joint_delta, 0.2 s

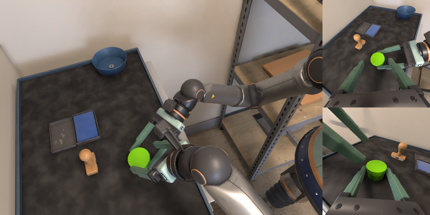R joints 10 30 8 115 -125 62 -19, 540 -269 25, 81 41 -41, 46 -89 1, 59. L joints 78 -12 -63 64 -123 65 10, 532 -228 94, 37 -60 -70, -85 -53 0, 74. Torso joints 348. Camera 568 70 665, -16 -59 -79, -94 33 -5

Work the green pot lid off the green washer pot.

R479500508500507491487498
